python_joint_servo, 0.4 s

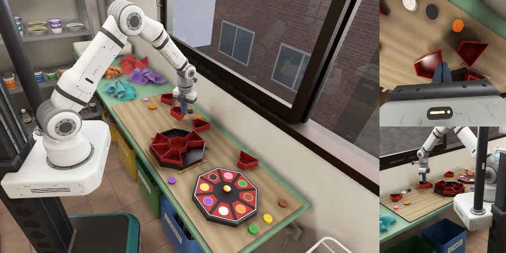R joints -35 39 100 0 41 -24, 513 321 919, 0 0 -100, 86 -51 0, 2. Torso joints 538. Base. Camera 397 -691 1601, 12 79 -61, 99 -10 6
arm.servo_j([-0.615, 0.683, 1.737, 0.004, 0.720, -0.421])
arm.gripper.move(0.002)
torso.move(0.538)
base.move(0.000, 0.000, 0.000)

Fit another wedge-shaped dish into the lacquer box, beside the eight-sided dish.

arm.servo_j([-0.425, 0.617, 1.811, 0.000, 0.717, -0.713])
arm.gripper.move(0.000)
